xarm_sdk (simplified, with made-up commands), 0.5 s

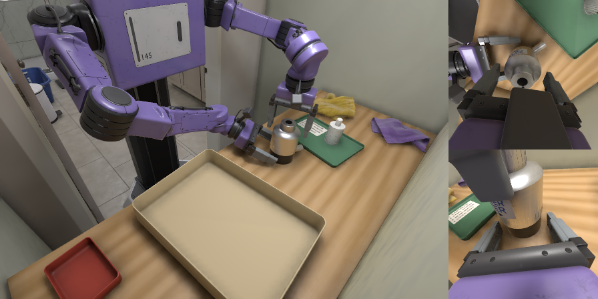R 499 134 23, 81 46 -36, 50 -87 0, 94. L 519 146 116, 0 0 -100, 94 35 0, 94. Camera 798 -373 511, -54 52 -66, 68 73 2
right.set_servo_cartesian([499.1, 133.9, 22.8, -179.9, -68.9, 29.7])
right.set_gripper_position(850)
left.set_servo_cartesian([519.3, 146.5, 116.2, -179.8, 0.1, 110.2])
left.set_gripper_position(850)

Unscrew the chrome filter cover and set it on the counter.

right.set_servo_cartesian([516.2, 144.0, 22.1, -179.3, -69.2, 29.1])
right.set_gripper_position(529)
left.set_servo_cartesian([518.7, 145.6, 94.0, -179.9, 0.2, 110.2])
left.set_gripper_position(544)
